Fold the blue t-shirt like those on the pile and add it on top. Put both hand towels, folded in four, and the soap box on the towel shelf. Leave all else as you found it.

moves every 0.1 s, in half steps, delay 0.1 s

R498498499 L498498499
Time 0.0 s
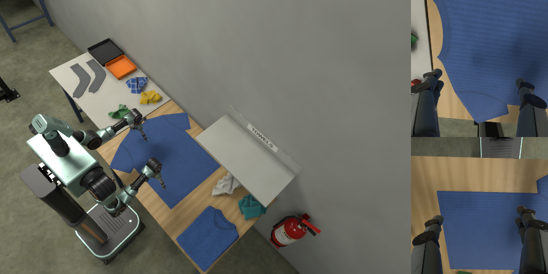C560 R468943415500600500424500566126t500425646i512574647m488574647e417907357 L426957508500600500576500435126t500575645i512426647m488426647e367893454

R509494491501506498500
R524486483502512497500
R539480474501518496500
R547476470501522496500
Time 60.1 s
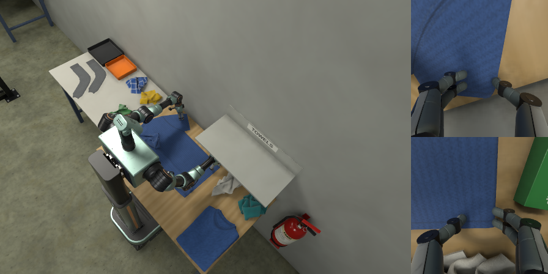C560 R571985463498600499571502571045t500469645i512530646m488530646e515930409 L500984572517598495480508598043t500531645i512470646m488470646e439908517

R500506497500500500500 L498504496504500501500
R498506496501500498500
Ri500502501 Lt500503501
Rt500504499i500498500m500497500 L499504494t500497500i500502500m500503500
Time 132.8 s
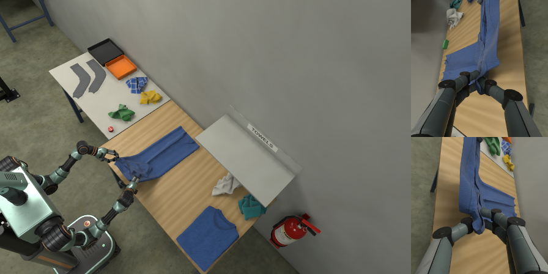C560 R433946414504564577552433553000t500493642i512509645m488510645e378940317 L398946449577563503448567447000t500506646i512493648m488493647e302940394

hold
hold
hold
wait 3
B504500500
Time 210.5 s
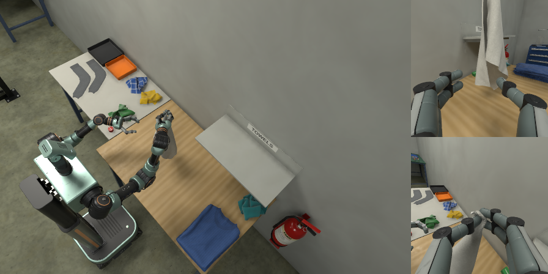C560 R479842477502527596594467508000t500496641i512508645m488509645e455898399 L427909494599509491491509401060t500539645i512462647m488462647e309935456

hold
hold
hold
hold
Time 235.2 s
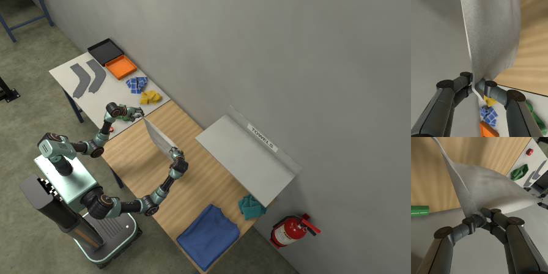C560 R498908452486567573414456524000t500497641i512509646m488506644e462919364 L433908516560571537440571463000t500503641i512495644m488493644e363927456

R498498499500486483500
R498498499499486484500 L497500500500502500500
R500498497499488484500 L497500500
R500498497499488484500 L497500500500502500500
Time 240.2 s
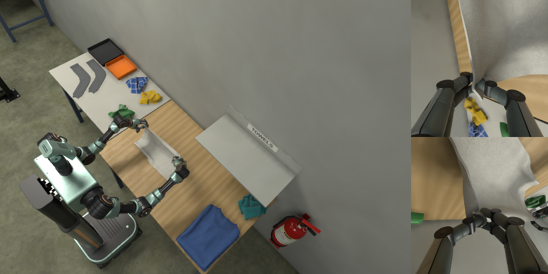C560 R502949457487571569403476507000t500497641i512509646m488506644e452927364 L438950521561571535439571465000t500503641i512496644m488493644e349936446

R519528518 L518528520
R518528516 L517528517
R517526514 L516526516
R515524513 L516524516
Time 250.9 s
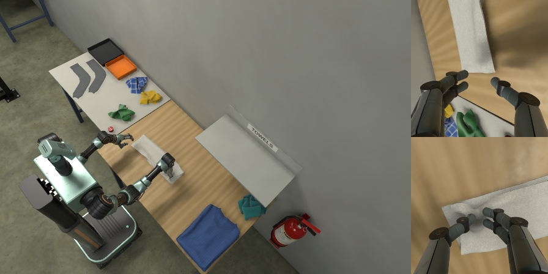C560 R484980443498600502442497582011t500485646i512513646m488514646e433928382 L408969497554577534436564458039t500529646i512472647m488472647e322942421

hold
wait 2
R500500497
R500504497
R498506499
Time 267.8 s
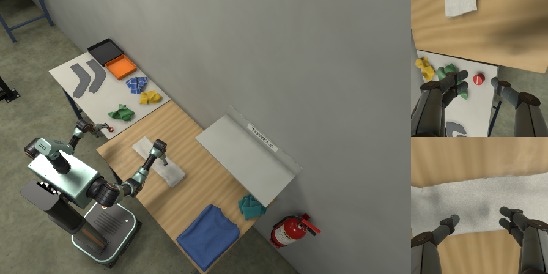C560 R468972465499600501429499570071t500455645i512544647m488544647e432932396 L363956507534586537440550438040t500529645i512472647m488472647e306942425

hold
hold
hold
hold
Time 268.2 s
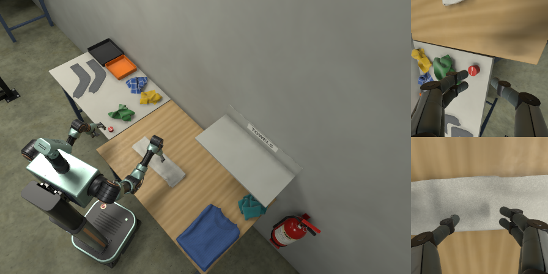C560 R464972470499600501426499567071t500455645i512544647m488544647e431932399 L358956507533586538443550435040t500529645i512472647m488472647e303942423

hold
R498516499
R498534499
R497544498
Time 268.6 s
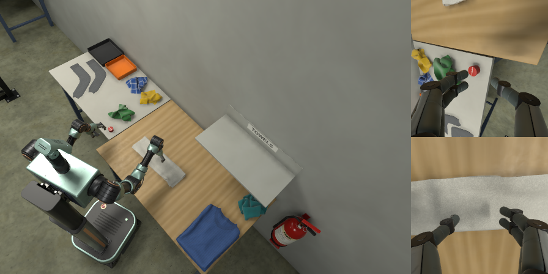C560 R464973470499600501426499567071t500455645i512544647m488544647e431932399 L358956507533586538443550435040t500529645i512472647m488472647e304942423

R497540498
R497526498
hold
hold
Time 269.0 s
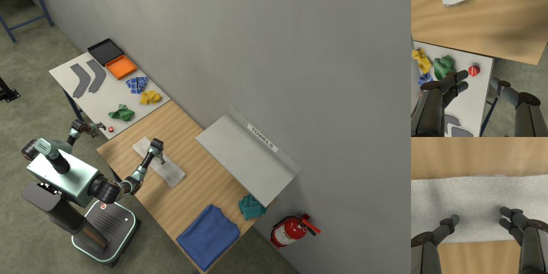C560 R464982470499600501426499567071t500455645i512544647m488544647e430933397 L358956507533586538443550435040t500529645i512472647m488472647e304942423

hold
R501500498
R500504500
R500506500
R498506499
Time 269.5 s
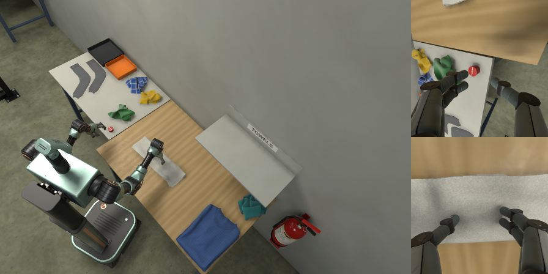C560 R464982470499600501426499567071t500455645i512544647m488544647e430933397 L358956507533586538443550435040t500529645i512472647m488472647e304942423

R500506497
R500508497
R500510497
R500510497498500499500
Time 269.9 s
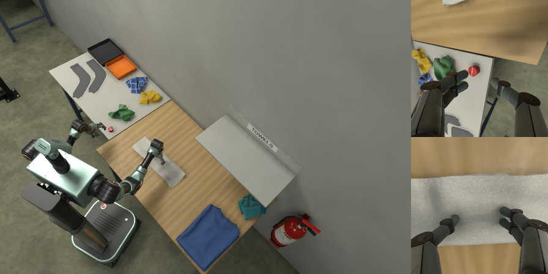C560 R464984470499600501426498567071t500455645i512544646m488544647e430933397 L358956507533586538443550435040t500529645i512472647m488472647e304942423

R500498497500500500500
hold
hold
hold
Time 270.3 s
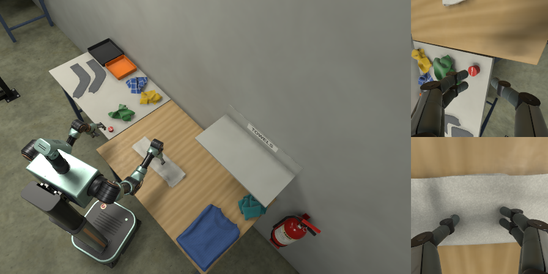C560 R464984470499600501426498567072t500455645i512544646m488544647e430933397 L358957507533586538443550435040t500529645i512472647m488472647e304942423

hold
hold
R500500497498500499500
R500502497
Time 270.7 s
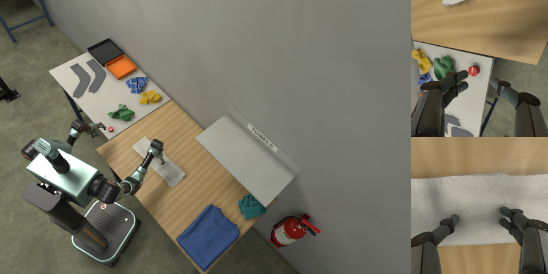C560 R464984470499600501426498567072t500455645i512544646m488544647e430933397 L358956507533586538443550435040t500529645i512472647m488472647e304942423

Rt500499501
R500502497
Rt500503500i500498500m500498500
R500504497t500512499i500491500m500491500
Rt500521497i500484499m500484499
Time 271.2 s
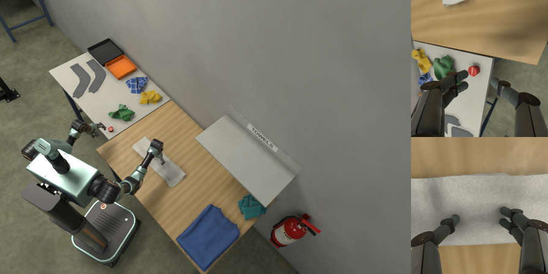C560 R464984470500600501426499567070t500456646i512544646m488544647e430933398 L358956507533586538443550435040t500529645i512472647m488472647e304942423

Rt500523496i500482498m500482498
Ri500485498m500485498
Rt500508499i500490499m500490499
Rt500502500i500495500m500495500
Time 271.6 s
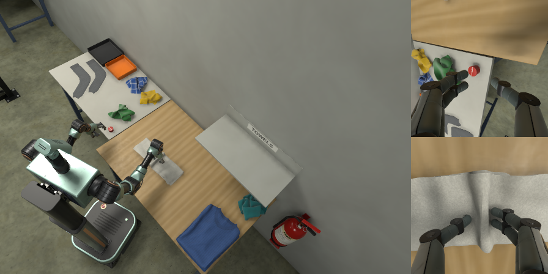C560 R463984470500600501426499567031t500478642i512526645m488527645e430933398 L358956507533586538443550435040t500529645i512472647m488472647e304942423

Rt500493502i500503501m500503501
Rt500485503i500511502m500511502
Rt500483503i500514502m500513502
Rt500484502i500514502m500513502
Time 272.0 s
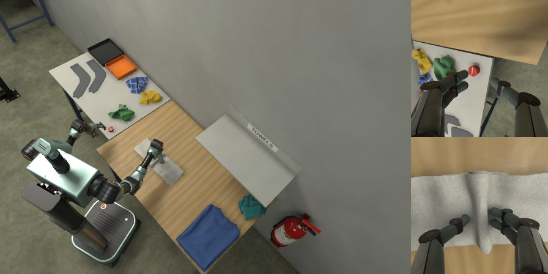C560 R464984470500600501426499567040t500471644i512528646m488529646e430933397 L358956507533586538443550435040t500529645i512472647m488472647e304942423

Rt500488501i500512501m500511501
Rt500491500i500509500m500509500
Rt500494500i500507500
Rt500503500i500498500m500498500
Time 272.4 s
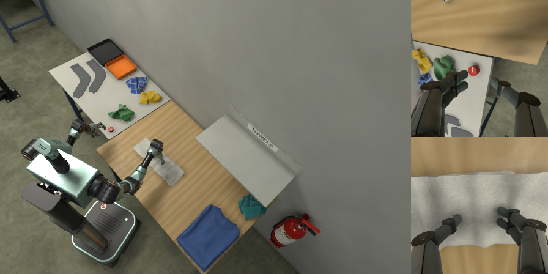C560 R464984470500600501426499567064t500458645i512540646m488540647e430933398 L358956507533586538443550435040t500529645i512472647m488472647e304942423

Rt500518497i500485498m500485498
Rt500532492i500475495m500475495
Rt500536488i500471493m500471493
Rt500525492i500478495m500477495
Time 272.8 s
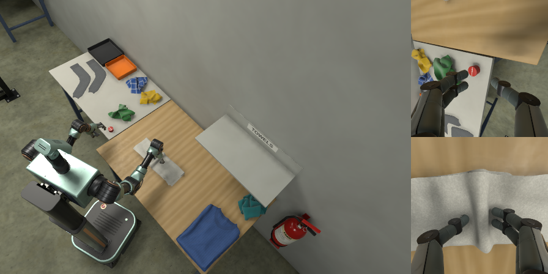C560 R463984470500600501426499567028t500479641i512524644m488524644e430933398 L358956507533586538443550435040t500529645i512472647m488472647e304942423

Rt500510498i500488498m500487498
R498500499t500501503i500495501m500495501
R498502499t500496504i500499502m500499502
Rt500496504i500500502m500500502
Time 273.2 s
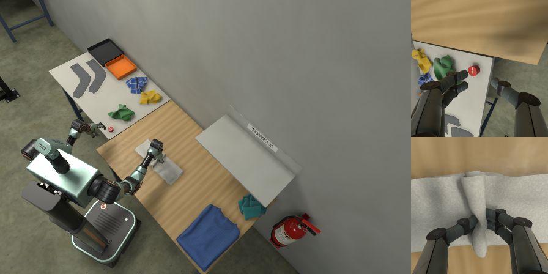C560 R463984470500600501426499567008t500489640i512514643m488514644e430933397 L358956507533586538443550435040t500529645i512472647m488472647e304942423

R500504497t500496503i500501502
Rt500497502m500501501
R500504497m500501501
Rt500496501i500503501m500502501
Rt500491502i500508502m500508502
Rt500484502i500515502m500515502
R500504497t500483502i500517502m500517502
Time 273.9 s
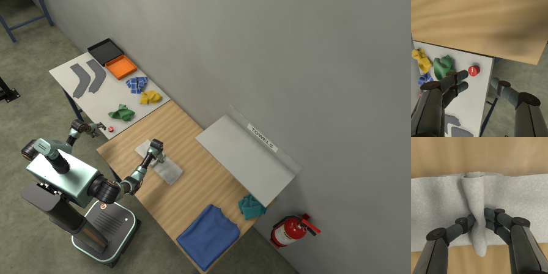C560 R463984470500600501426499567014t500484643i512515645m488515645e430933398 L358956507533586538443550435040t500529645i512472647m488472647e304942423

R500504497t500484502i500517501m500517501
R500504497t500488501i500514500m500514500
R500504497t500490501i500511500m500511500
Ri500508501m500508501
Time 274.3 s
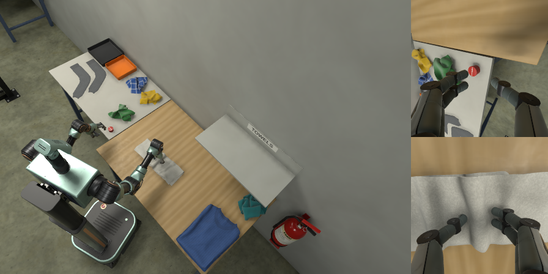C560 R463984470500600501426499567045t500468645i512531646m488531646e430933398 L358956507533586538443550435040t500529645i512472647m488472647e304942423

Rt500503500i500499500m500499500
R500502497t500519496i500486498m500486498
Rt500532490i500475494m500475494
R500504497t500534486i500472492m500472492
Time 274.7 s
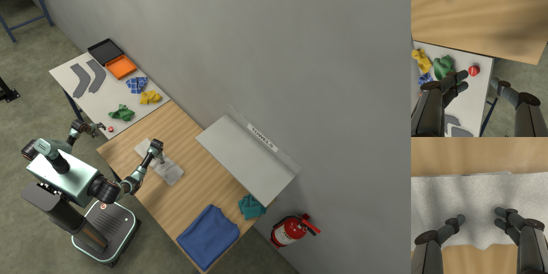C560 R463984470500600501426499567046t500469645i512533646m488533646e430933398 L358956507533586538443550435040t500529645i512472647m488472647e304942423

Rt500524490i500478494m500478494
Rt500510498i500488498m500488498
R500500497t500504500i500494500m500493500
R500502497t500500502i500497501m500497501
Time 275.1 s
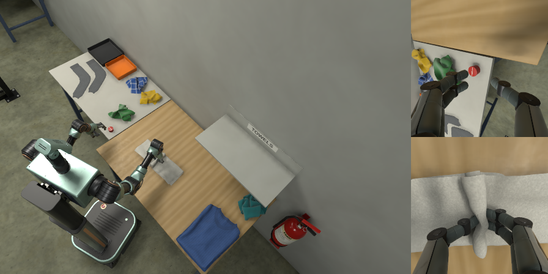C560 R463984470500600501426499567006t500491639i512514643m488514643e430933398 L358956507533586538443550435040t500529645i512472647m488472647e304942423

Rt500497503i500499501m500499501
R500504497t500496503i500501501m500500501
Rt500496502i500501501m500501501
Rt500493502i500505501m500505501
Rt500488503i500510502m500509502
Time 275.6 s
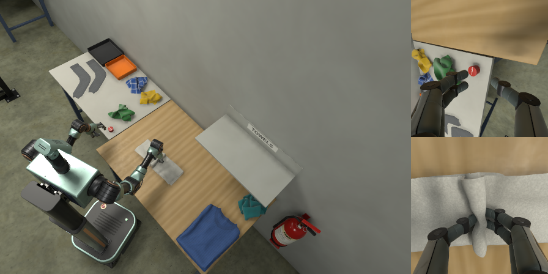C560 R463984470500600501426499567010t500487643i512514644m488515645e430933397 L358956507533586538443550435040t500529645i512472647m488472647e304942423

R500504497t500487503i500512502m500511502
Rt500487502i500511502m500511502
R498504499t500489502i500510502m500510502
Rt500490502i500509502m500509502
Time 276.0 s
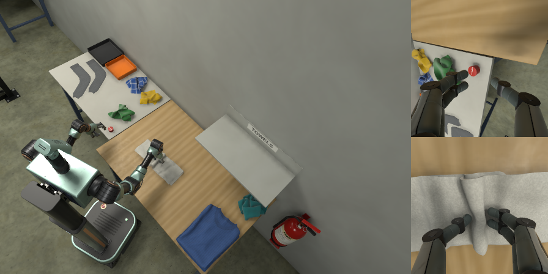C560 R464984470500600501426499567029t500476645i512523646m488522646e430933398 L358956507533586538443550435040t500529645i512472647m488472647e304942423

R500504497m500508501
Rt500501500i500499500m500499500
Rt500515496i500489498m500489498
Rt500527490i500480494m500479494
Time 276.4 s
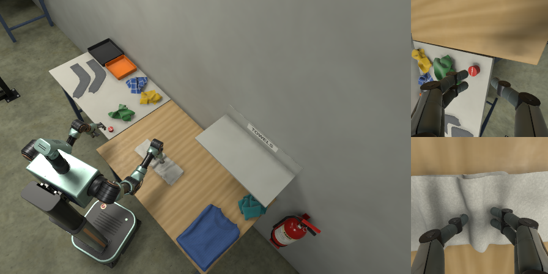C560 R464984470500600501426499567038t500472646i512527646m488527646e430932398 L358956507533586538443550435040t500529645i512472647m488472647e304942423

R500504497t500532485i500475491m500474491
Rt500522490i500480493m500480493
R500500497t500512496i500489497m500488497
Rt500506499i500494500m500493499
R500502497t500501501i500498501m500497500
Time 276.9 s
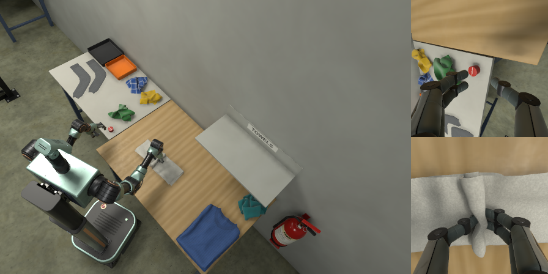C560 R464984470500600501426499567006t500490641i512513643m488513644e430933397 L358956507533586538443550435040t500529645i512472647m488472647e304942423

R498504499t500500501i500499500m500498500
Rt500498502i500500501m500499501
hold
Rt500496502i500503501m500502501
Rt500493502i500506501m500506501
Rt500492502i500507501m500507501
R500504497t500492502i500507502m500507502
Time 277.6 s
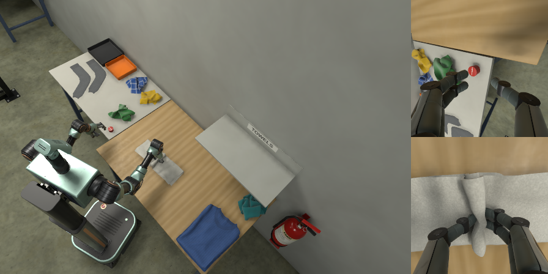C560 R464984470500600501426499567011t500486644i512514645m488514645e430932398 L358956507533586538443550435040t500529645i512472647m488472647e304942423

Rt500492502i500507502m500507502
Rt500500501i500502501m500501501
Rt500508498i500495499m500495499
R498504499t500516495i500489497m500489497
